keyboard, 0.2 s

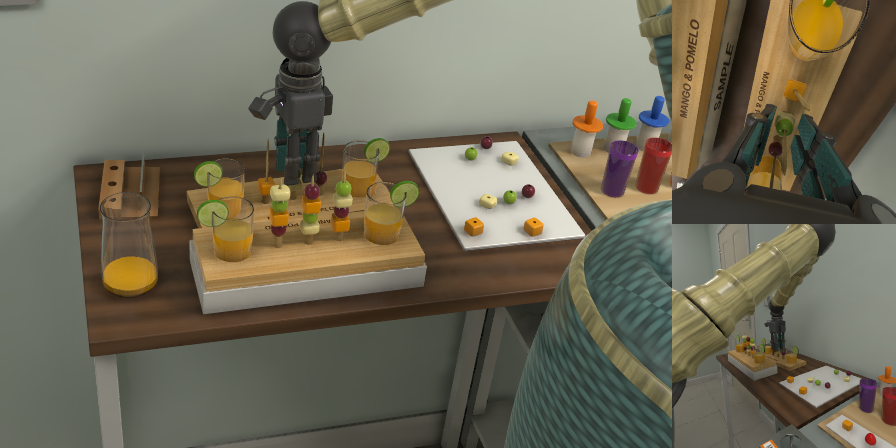R -2 874 1332, 1 100 0, -34 0 94, 32. Base. Camera 955, 4 59 80, 100 -7 0

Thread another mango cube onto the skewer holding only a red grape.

> d1 r22
